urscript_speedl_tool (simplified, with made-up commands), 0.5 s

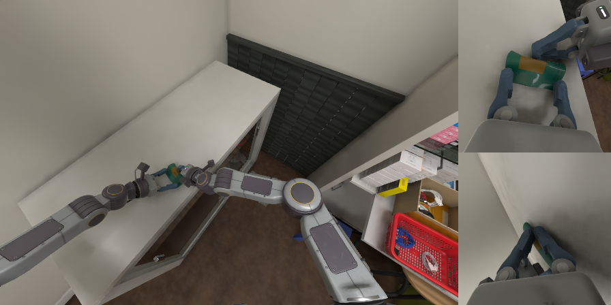R -193 574 249, -70 51 50, 42 86 -29, 0. L -239 575 210, 62 57 54, 66 0 -75, 67. Base. Head -6 60. Camera 1511, 0 87 50, 100 0 0

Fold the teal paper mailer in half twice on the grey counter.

right: speedl(in_tool([0.000, 0.000, 0.000, 0.00, 0.00, 0.00]), a=5)
right: rq_move(255)
left: speedl(in_tool([0.001, 0.000, 0.002, 0.01, -0.13, 0.00]), a=5)
left: rq_move(21)
set_base([0.000, 0.000, 0.000])
set_head([0.00, 0.00])
